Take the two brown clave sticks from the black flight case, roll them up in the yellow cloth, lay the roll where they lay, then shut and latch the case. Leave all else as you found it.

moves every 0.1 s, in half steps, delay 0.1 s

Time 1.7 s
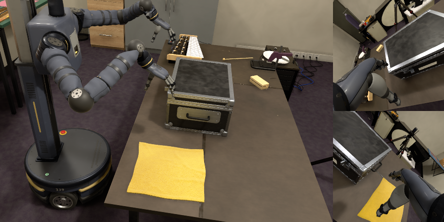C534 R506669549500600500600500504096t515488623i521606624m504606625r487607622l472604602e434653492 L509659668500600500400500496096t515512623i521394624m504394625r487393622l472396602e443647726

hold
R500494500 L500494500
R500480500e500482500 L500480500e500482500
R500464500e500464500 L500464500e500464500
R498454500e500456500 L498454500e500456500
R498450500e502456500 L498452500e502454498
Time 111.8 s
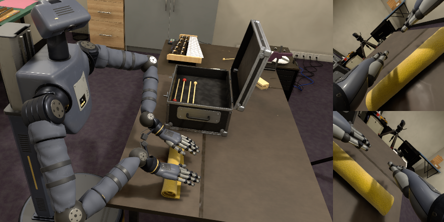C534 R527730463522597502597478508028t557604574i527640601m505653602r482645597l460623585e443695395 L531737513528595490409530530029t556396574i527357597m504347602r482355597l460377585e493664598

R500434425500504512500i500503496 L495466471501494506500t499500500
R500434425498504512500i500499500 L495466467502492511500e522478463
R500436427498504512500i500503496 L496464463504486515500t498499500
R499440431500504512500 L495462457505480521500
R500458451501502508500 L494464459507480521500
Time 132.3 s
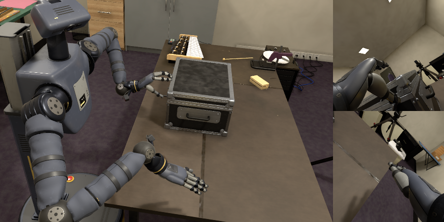C534 R526708438509600500600491504028t555604575i526640601m505653602r482645597l460623585e441676381 L514687584594534500466594500096t516510624i521399626m504394625r488393622l472396602e436647643

hold
hold
hold
Ri500499500
Ri500503496
hold
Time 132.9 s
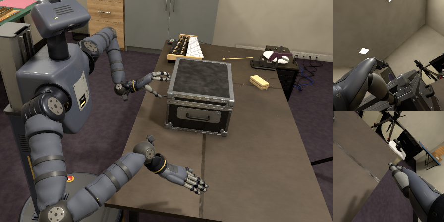C534 R526708438509600500600491504028t555604575i526639602m505653602r482645597l460623585e441676381 L513687584594534500466594500096t515512623i521399626m504394625r488393622l472396602e435647644

hold
hold
Ri500499500
Ri501503496
hold
hold
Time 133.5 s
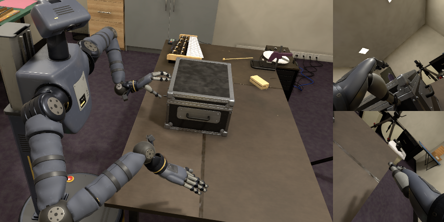C534 R526708438509600500600491504028t555604575i526640601m505653602r482645597l460623585e441676381 L513687584594534500466594500096t515512623i521399626m504394625r488393622l472396602e435647644

Ri500503496
hold
Ri500499500
Ri500503496
hold
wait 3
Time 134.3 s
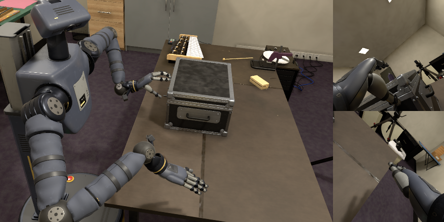C534 R526708438509600500600491504028t555604575i526641600m505653602r482645597l460623585e441676381 L513687584594534500466594500096t515512623i521399626m504394625r488393622l472396602e435647644

Ri500499500
Ri501503496
hold
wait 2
Ri500499500
Ri500503497
